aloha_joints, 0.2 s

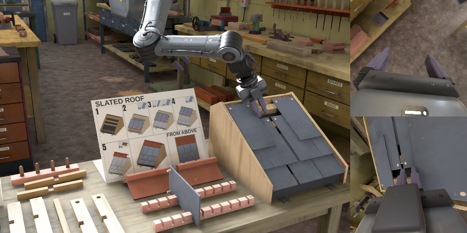R joints -42 36 62 94 -74 -18 147, 223 -670 214, 48 -3 -88, -85 26 -47, 16. L joints -3 74 -38 102 -15 -2 -146, 428 382 140, 55 -38 -74, -75 -61 -25, 94. Torso joints 543. Base. Camera -598 -1732 671, 39 85 -35, 91 -41 1
[-0.060, 1.291, -0.667, 1.774, -0.254, -0.029, -2.556, 1.00, -0.726, 0.634, 1.083, 1.641, -1.295, -0.315, 2.559, 0.17, 0.543, 0.000, 0.000, 0.000]

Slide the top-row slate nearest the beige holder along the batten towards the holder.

[-0.062, 1.292, -0.667, 1.776, -0.252, -0.030, -2.556, 1.00, -0.741, 0.629, 1.096, 1.640, -1.302, -0.306, 2.545, 0.17, 0.543, 0.000, 0.000, 0.000]
